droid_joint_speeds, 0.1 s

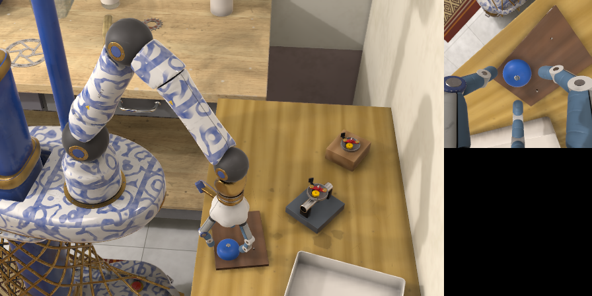R joints -2 19 -20 118 9 45 -55, 445 -103 941, -2 0 -100, 86 51 -2, 69, tips 0 -43 147, 37 21 146, -37 21 147. Torso joints 534. Base. Camera 624 -995 2143, -15 69 -71, 98 21 0

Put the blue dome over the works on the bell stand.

[0.05, 0.02, 0.03, 0.05, 0.05, -0.08, -0.08, 0.51, 0.000, 0.000, 0.000, 0.000, 0.000, 0.000, 0.000, 0.000, 0.000, 0.000, 0.000, 0.000, 0.00]
